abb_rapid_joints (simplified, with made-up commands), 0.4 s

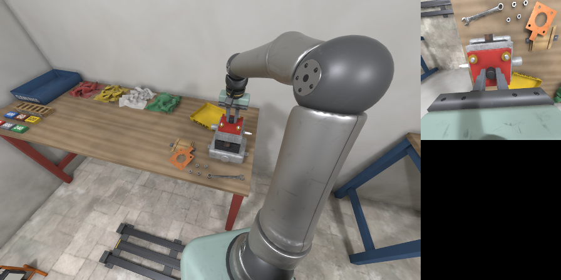R joints 30 18 30 102 -10 63 29, 516 -42 219, 0 0 -100, 42 91 0, 21. Torso joints 470. Head -10 48. Camera 10 137 680, 65 -11 -75, -17 -99 0
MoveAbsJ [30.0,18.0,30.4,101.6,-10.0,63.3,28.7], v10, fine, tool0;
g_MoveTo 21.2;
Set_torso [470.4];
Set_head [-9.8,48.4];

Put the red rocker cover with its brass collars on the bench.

MoveAbsJ [30.2,15.8,30.5,97.5,-8.5,69.1,27.3], v150, fine, tool0;
g_MoveTo 0.3;
Set_head [-9.9,48.3];
